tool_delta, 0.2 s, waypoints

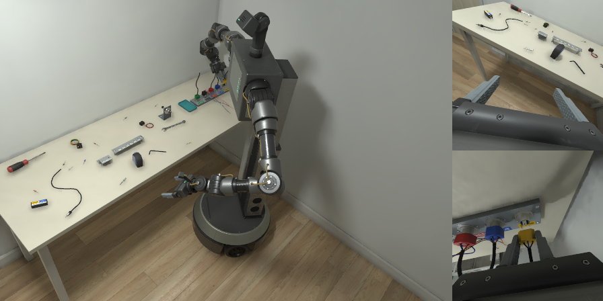R 142 1333 2218, 49 76 -43, 67 -1 74, 31. L -114 1284 1112, -75 55 35, 41 -3 91, 110. Base. Camera 1404, 8 67 74, 99 -12 0

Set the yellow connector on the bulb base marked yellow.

R503500503500500500491 L500500500 B500500500
